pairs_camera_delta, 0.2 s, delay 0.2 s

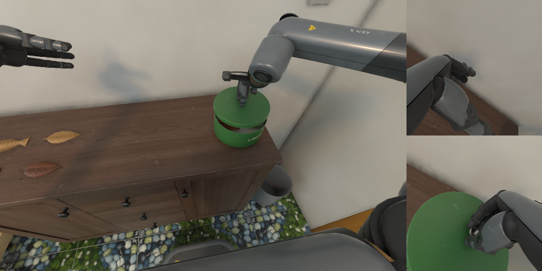R 135 -121 569, 0 62 79, 9 -78 61, 11, tips 17 37 124, 25 64 125, 6 64 124, -13 42 56. L -316 -196 371, 82 -12 55, 56 32 -76, 96, tips 17 13 122, 29 -106 124, 6 -107 125, -18 -107 121. Camera 518, 0 -62 -78

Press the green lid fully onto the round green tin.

R: position x=+8 y=+1 z=+1 rotation rx=-0.5 ry=+0.8 rz=+0.4 grip=-11 thumb thumb_x=+4 thumb_y=+28 thumb_z=-12 index index_x=-1 index_y=-15 index_z=-5 middle middle_x=+0 middle_y=-13 middle_z=-6 ring ring_x=+0 ring_y=+0 ring_z=+0 | L: position x=-1 y=+0 z=+0 rotation rx=+0.0 ry=-0.1 rz=+0.0
